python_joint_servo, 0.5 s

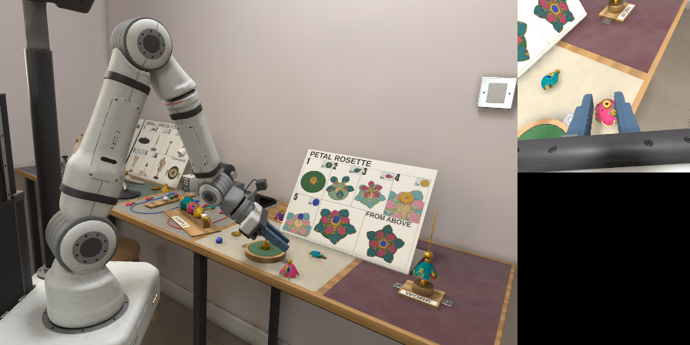R joints -38 14 142 -117 39 -26, 485 179 83, 80 -8 -60, -10 -99 0, 26. Torso joints 352. Base. Camera 385 -695 475, 3 97 -23, 100 -2 5
arm.servo_j([-0.672, 0.243, 2.485, -2.043, 0.674, -0.461])
arm.gripper.move(0.026)
torso.move(0.352)
base.move(0.000, 0.000, 0.000)

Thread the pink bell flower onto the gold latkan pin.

arm.servo_j([-0.630, 0.344, 2.471, -2.180, 0.705, -0.333])
